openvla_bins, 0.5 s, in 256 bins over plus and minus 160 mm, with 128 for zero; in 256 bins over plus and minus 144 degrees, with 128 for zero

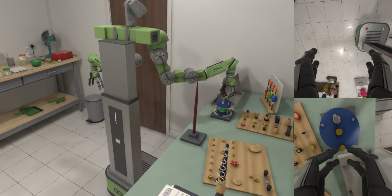R 612 -17 1650, 3 91 41, -72 -27 64, 21, tips 19 -19 146, 18 18 146, -18 18 147, -18 -18 146. L -459 -111 1963, 3 91 41, 77 24 -59, 126, tips 18 74 147, 18 -74 147, -18 -74 147, -18 74 147. Base. Camera 820, -3 -91 -41

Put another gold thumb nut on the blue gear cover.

61 115 100 129 149 137 52 128 128 128 128 128 128 128 128 128 128 128 127 128 128 128 128 128 128 255 128 128 128 128 128 128 128 128 128 128 128 128 128 128 128
